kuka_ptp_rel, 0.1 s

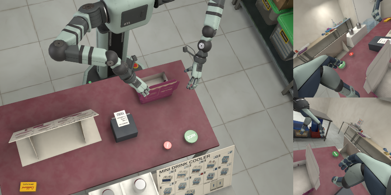R joints 115 53 76 120 49 0 -33, 473 -103 285, -13 32 -94, 93 37 0, 31, tips 12 18 105, 17 61 105, 4 61 105, -10 62 102. L joints 140 39 24 117 9 -2 -30, 500 145 241, -10 -33 -94, -95 32 -1, 81, tips 12 10 103, 18 -86 105, 3 -90 105, -10 -90 102. Torso joints 788. Base. Camera 1148 -605 1876, -35 28 -90, 44 89 11

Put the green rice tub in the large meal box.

R: PTP_REL {A1 0.07, A2 0.03, A3 0.04, A4 0.19, A5 0.06, A6 0.07, A7 0.15}
R: GRIP(31.5)
L: PTP_REL {A1 0.13, A2 0.10, A3 -0.06, A4 0.16, A5 0.02, A6 0.06, A7 -0.04}
SET_base({forward 20.3, left -13.0, turn_left 0.85})
